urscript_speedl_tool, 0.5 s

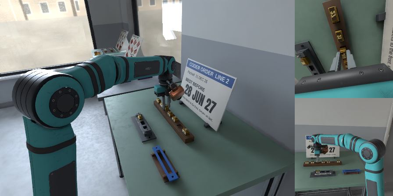R 68 465 812, 0 100 0, 95 0 32, 17. Camera 524, -3 45 89, 100 7 0

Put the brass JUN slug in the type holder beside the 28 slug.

speedl(in_tool([-0.050, -0.144, -0.038, 0.00, 0.00, 0.00]), a=5)
rq_move(254)
